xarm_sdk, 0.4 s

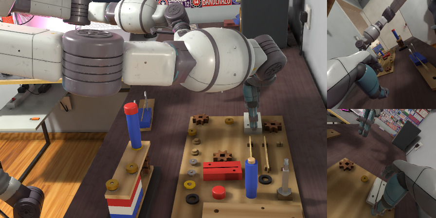R 902 -31 54, -1 0 -100, 18 98 0, 108, tips 21 -6 153, 34 122 155, 9 122 154. L 728 206 99, 8 -42 -90, -15 89 -43, 60, tips 21 -18 154, 30 -99 155, 6 -99 154. Base. Camera 666 -1069 634, -2 89 -46, 100 -2 -10
right.set_servo_cartesian([902.0, -31.0, 53.7, 180.0, -0.3, 169.6])
right.set_gripper_position(771)
right.move_thumb(21.1, -6.2, 153.1)
right.move_index(33.5, 122.2, 154.7)
right.move_middle(8.9, 122.0, 154.4)
left.set_servo_cartesian([728.3, 206.2, 99.3, -154.6, 0.5, -170.0])
left.set_gripper_position(432)
left.move_thumb(21.3, -17.7, 153.5)
left.move_index(29.8, -98.5, 154.9)
left.move_middle(5.9, -98.7, 154.5)
base.move(0.0, 0.0, 0.0)

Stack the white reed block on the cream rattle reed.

right.set_servo_cartesian([902.5, -30.8, 33.7, 180.5, 0.1, 169.6])
right.set_gripper_position(772)
right.move_thumb(21.2, -5.9, 153.1)
right.move_index(33.5, 122.9, 154.6)
right.move_middle(8.9, 122.7, 154.4)
left.set_servo_cartesian([728.6, 206.3, 98.7, -154.6, 0.4, -170.0])
left.set_gripper_position(431)
left.move_thumb(21.2, -17.2, 153.5)
left.move_index(29.8, -98.6, 154.9)
left.move_middle(5.9, -98.3, 154.5)
base.move(0.1, 0.0, 0.0)
